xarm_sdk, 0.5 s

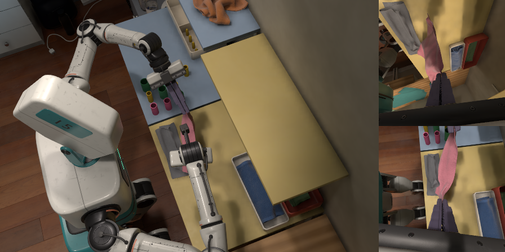R 360 -44 212, 3 32 -95, 97 -25 -6, 3. L 406 123 268, 16 -68 -72, 97 -1 22, 2. Base. Camera 267 -600 1515, 9 46 -88, 93 -35 -9
right.set_servo_cartesian([359.6, -43.7, 212.2, -176.3, -18.7, 74.0])
right.set_gripper_position(18)
left.set_servo_cartesian([405.6, 123.3, 268.4, 162.8, 41.4, 77.8])
left.set_gripper_position(16)
base.move(0.0, 0.0, 0.0)

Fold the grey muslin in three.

right.set_servo_cartesian([354.3, -76.2, 194.5, -174.8, -15.8, 60.6])
right.set_gripper_position(35)
left.set_servo_cartesian([416.1, 60.3, 264.1, 157.9, 42.9, 72.9])
left.set_gripper_position(0)
base.move(0.2, 0.0, 0.0)
